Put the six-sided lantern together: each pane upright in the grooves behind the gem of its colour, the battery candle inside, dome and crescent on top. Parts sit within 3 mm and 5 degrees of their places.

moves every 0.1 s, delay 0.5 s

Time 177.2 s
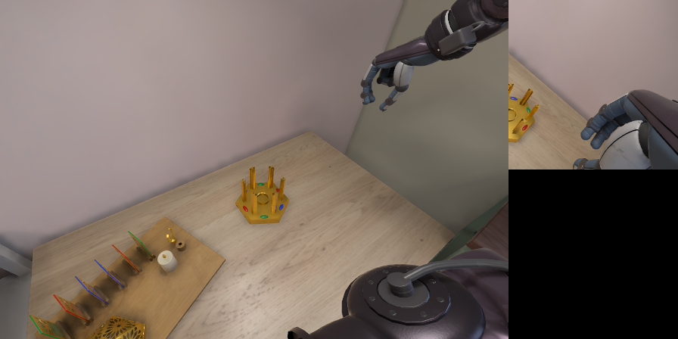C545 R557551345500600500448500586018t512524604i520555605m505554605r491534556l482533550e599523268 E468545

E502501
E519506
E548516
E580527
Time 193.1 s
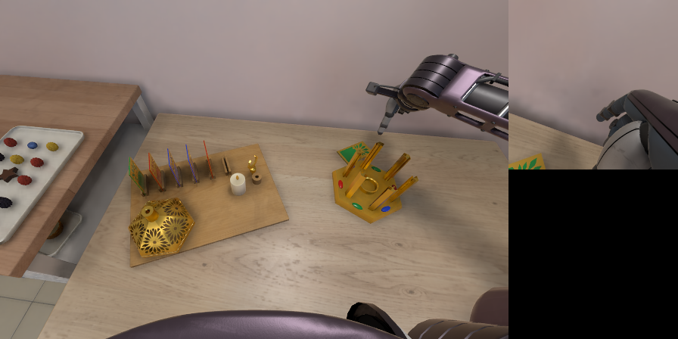C556 R582596353505600507549492587060t513490603i513589604m505536562r492533556l482533549e606549273 E500556

R503512503499486509500t500502500i500499500r500501500
R502512503500486510500t500503500i500496500r500500499
R501512502500485510500t500506500i500492500m500500498r500500498l501500499
R500512501499485509500t500498500i500501500m500501500r500500501l500500501
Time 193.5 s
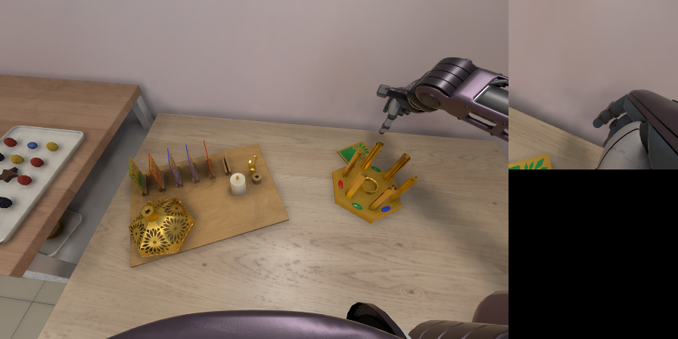C556 R583599354495600505538497593045t513499605i513578605m505536562r492533556l482533549e607550270 E500556

R499512500499485509500t500498500i500504500m500500501r500500501
R498513499499485510500m500500501l500500501
R497513499499485510500
R497514499499485509500
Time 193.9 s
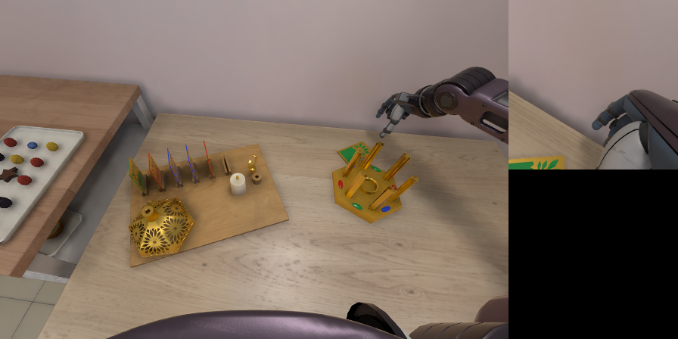C556 R584605356480598501516502599040t513503605i513575606m505536562r492534555l482533549e608552268 E500556

R496514499500484509500
R496514498500484510500
R496513498499485509500
R496511498499488508500
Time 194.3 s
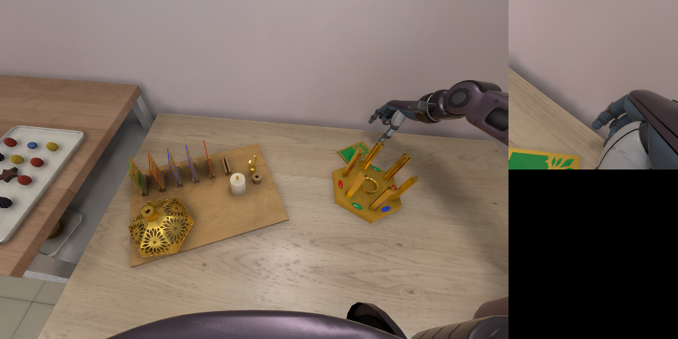C556 R583610356466594494493505600042t513502605i513577606m505537562r492534556l482533550e607556270 E500556

R496508498500491506500
R497504498500495503500
hold
hold
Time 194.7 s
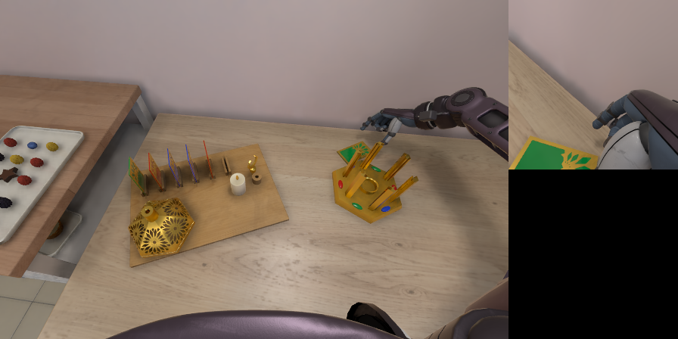C556 R582616355456588484470503595043t513501605i513577606m505537562r492534556l482533550e604563276 E500556

hold
R500506500
R501512499
R500514499
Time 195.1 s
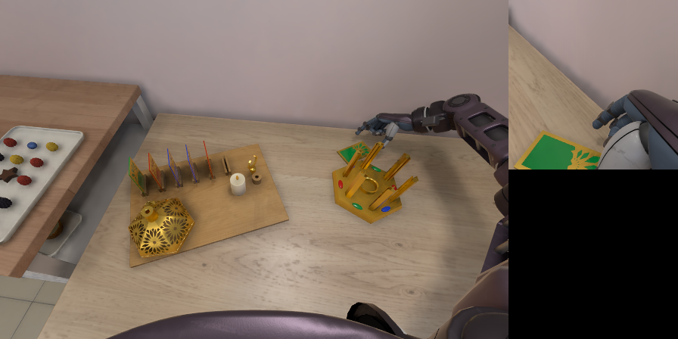C556 R581619355451584478459500591043t513501605i513577606m505537562r492534556l482533550e599567281 E500556

R499513499
R499511499501500499500
R500509499
R499505499
R499502499500500500500t499500500
